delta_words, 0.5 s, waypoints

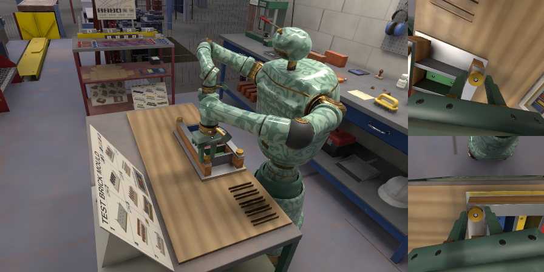R 47 599 1130, 0 100 0, 58 0 -82, 36. L 41 600 778, 0 100 -1, -84 0 -54, 39. Base. Camera 1564, 3 54 84, 100 -5 0

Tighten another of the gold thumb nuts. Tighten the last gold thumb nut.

R right 1 up 1 cw 12 close 19 L right 1 up 1 cw 11 close 22 B500500500
